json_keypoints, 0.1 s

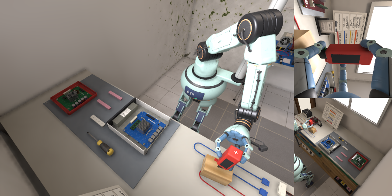R 509 306 158, 100 -3 -9, 6 -50 87, 77, tips 0 -57 146, 52 27 147, -21 12 147. Base. Camera 848 213 703, -54 -44 -72, -61 79 -3
{"arm": {"points": [389.5, 308.9, 167.8, 506.0, 329.7, 115.4, 512.0, 281.5, 199.6], "thumb": [0.0, -57.2, 146.5], "index": [51.8, 27.1, 146.5], "middle": [-20.9, 12.2, 146.6]}, "base": [0.0, 0.0, 0.000]}

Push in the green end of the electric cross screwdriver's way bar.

{"arm": {"points": [389.9, 313.7, 167.8, 506.5, 334.2, 116.5, 512.3, 287.0, 198.5], "thumb": [0.0, -56.6, 146.5], "index": [51.8, 27.6, 146.5], "middle": [-20.4, 11.7, 146.6]}, "base": [0.1, 0.0, 0.000]}
